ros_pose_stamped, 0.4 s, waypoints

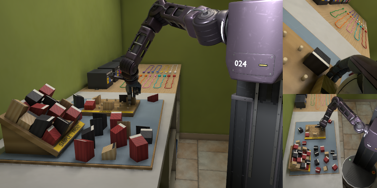R 23 -581 47, 1 0 -100, -83 -56 -1, 52, tips 12 6 104, 19 71 105, 5 71 104, -8 35 49, -18 34 45. Base. Camera 877 276 393, -71 -66 -25, -67 74 -2
pose: {position: {x: 0.0229, y: -0.5814, z: 0.0467}, orientation: {x: -0.883, y: 0.470, z: -0.007, w: 0.003}}
gripper: {position: 0.0522}
thumb: {thumb_x: 0.0123, thumb_y: 0.0059, thumb_z: 0.1041}
index: {index_x: 0.0194, index_y: 0.0706, index_z: 0.1052}
middle: {middle_x: 0.0052, middle_y: 0.0709, middle_z: 0.1045}
ring: {ring_x: -0.0081, ring_y: 0.0354, ring_z: 0.0491}
little: {little_x: -0.0184, little_y: 0.0339, little_z: 0.0449}
base: {forward: 0.0000, left: 0.0000, turn_left: 0.000}

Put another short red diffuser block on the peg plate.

pose: {position: {x: 0.0109, y: -0.5809, z: 0.0989}, orientation: {x: -0.883, y: 0.470, z: -0.001, w: 0.001}}
gripper: {position: 0.0512}
thumb: {thumb_x: 0.0125, thumb_y: 0.0076, thumb_z: 0.1042}
index: {index_x: 0.0193, index_y: 0.0716, index_z: 0.1051}
ring: {ring_x: -0.0081, ring_y: 0.0341, ring_z: 0.0547}
little: {little_x: -0.0174, little_y: 0.0322, little_z: 0.0490}
base: {forward: 0.0001, left: 0.0000, turn_left: 0.000}
